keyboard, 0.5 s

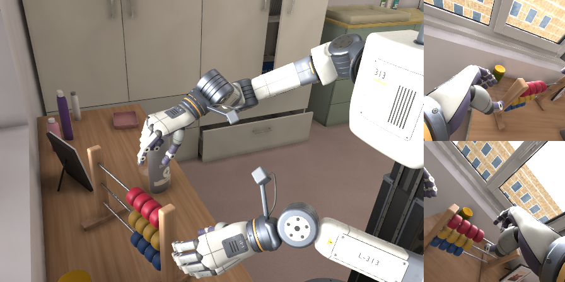R -114 453 686, -38 91 -16, -68 -39 -62, 36, tips 15 12 124, 15 82 125, 6 44 74, -10 40 66, -21 39 60. L -20 529 515, -55 59 60, 74 1 67, 47, tips 15 -16 125, 21 -78 125, 4 -78 125, -12 -79 122, -27 -80 109. Camera 749, 2 50 87, 100 -4 0

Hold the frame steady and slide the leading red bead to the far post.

R> a9 f15 s9 q1 j1 x1 L> a6 f7 w6 i2 j1
